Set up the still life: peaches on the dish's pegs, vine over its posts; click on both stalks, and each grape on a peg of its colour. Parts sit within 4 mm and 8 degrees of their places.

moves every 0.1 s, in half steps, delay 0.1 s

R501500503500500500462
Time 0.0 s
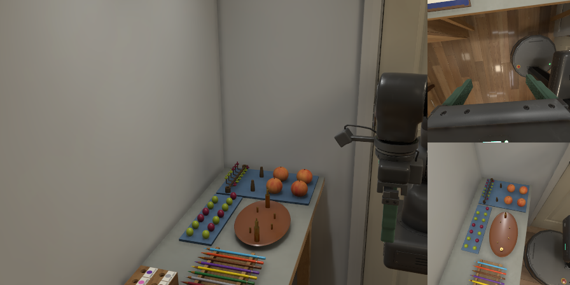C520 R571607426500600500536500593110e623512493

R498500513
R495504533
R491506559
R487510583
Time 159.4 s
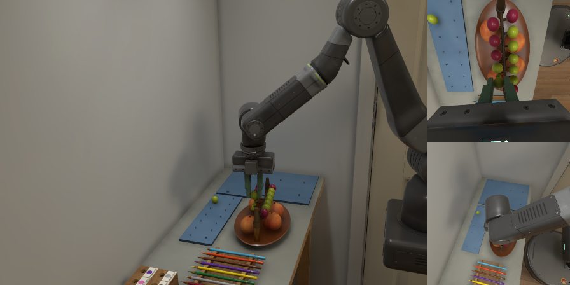C520 R518647536500600500597500475020e581523519

hold
R503504499
R503508499
R500512500
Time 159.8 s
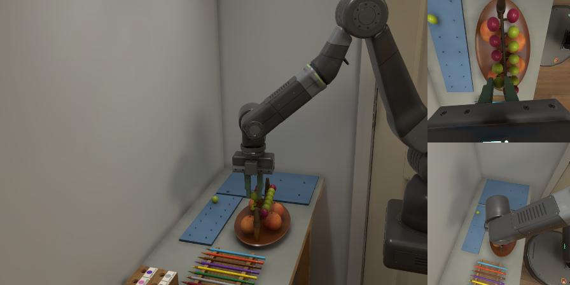C520 R518648536500600500597500475020e581523519

R500512500
R502514501
R503514499
R503516499
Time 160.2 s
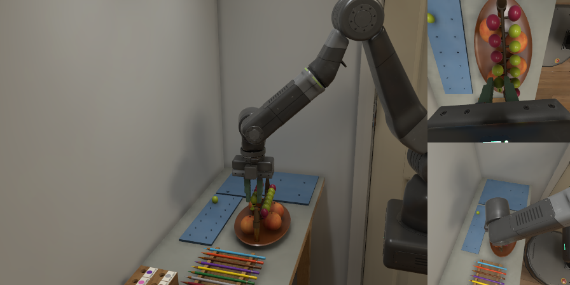C520 R518650536500600500597500475020e579524519

R504520501
R506522499
hold
hold
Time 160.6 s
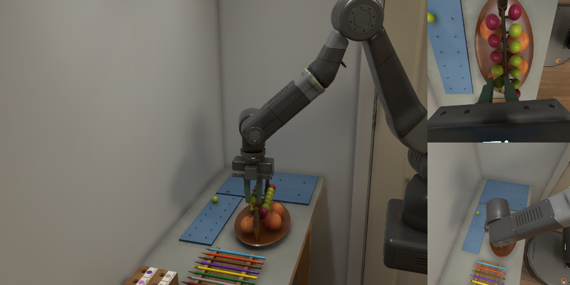C520 R517651536499600500597501475021e578524519

R506508499
R506500499499500497510
R504498501501500498507
R504498501
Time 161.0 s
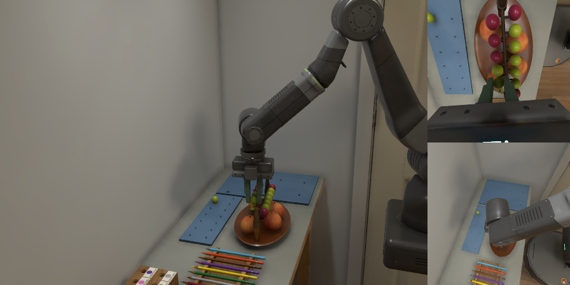C520 R518651536500600500597500475020e579524519

R504498501500500500500
R503498499
hold
R503496499
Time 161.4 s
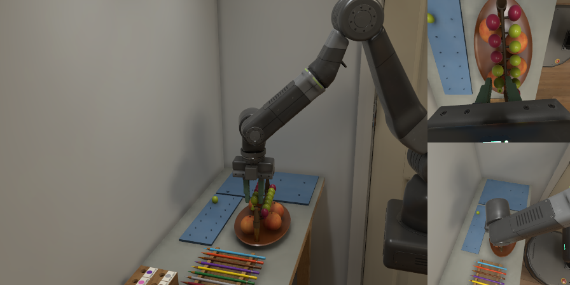C520 R518651536500600500597500475027e579524519

R502478501
R502460501
R503444499
R502442501
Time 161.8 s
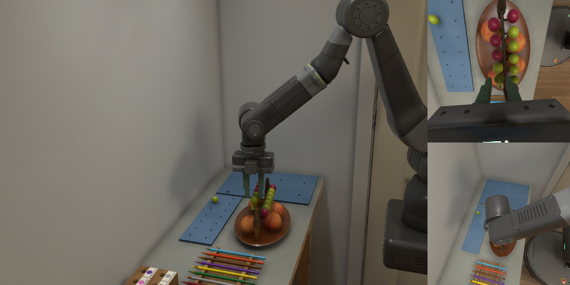C520 R518645536500600500597500475027e581523519

R496454509
R487472523
R472484544500502500500
R460490565
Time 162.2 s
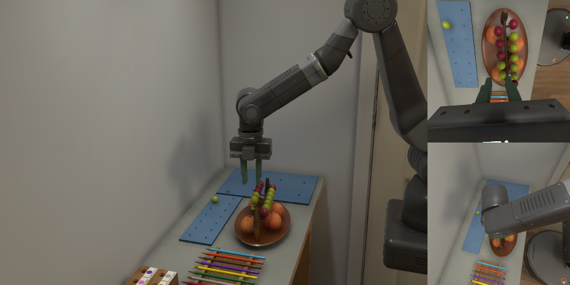C520 R516637539500600500597500475027e586520519

R452496581500504500500
R445498586500506500507
R444502588500506500500
R447508587502506501500
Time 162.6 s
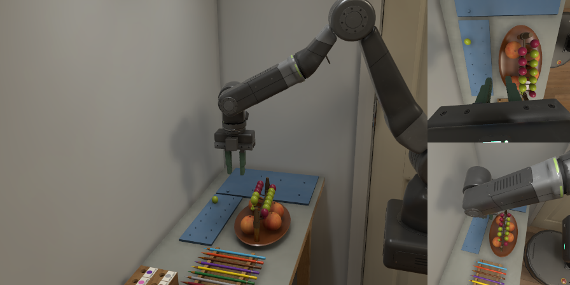C520 R505636556500600500596499471027e578525527

R449522584502506501500
R451538578
R459560567500504500500
R468578553500506500500
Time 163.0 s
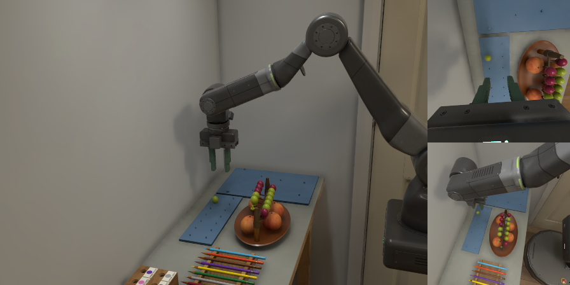C520 R493642574501600500595499468034e566535536

R479586534
R488586521501502503500
R496568509
R501546503
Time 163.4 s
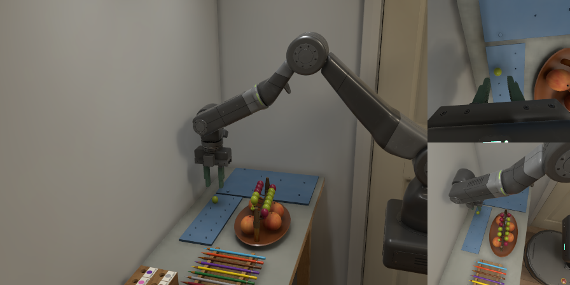C520 R489660581500600500594500465034e556547543

R501522498
hold
hold
hold
hold
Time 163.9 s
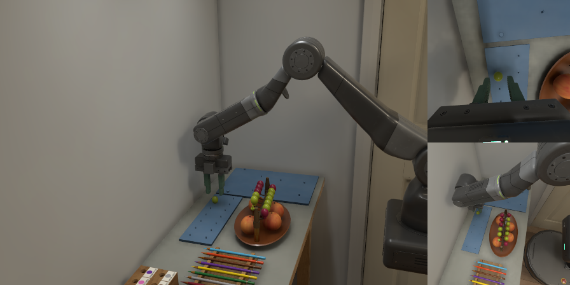C520 R489665581500600500594500465034e554551544

hold
R501498498
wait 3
R500514500
R499528502
R499534502
R503530499
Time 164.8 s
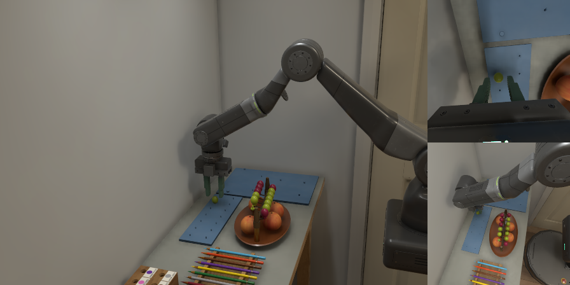C520 R489668581500600500594500465034e552552544

R503516499
R501504498
hold
R503500499500500500466
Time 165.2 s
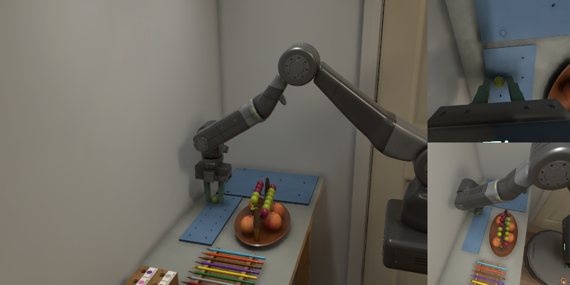C520 R489672581500600500594500465034e551555544

hold
hold
hold
R501494498
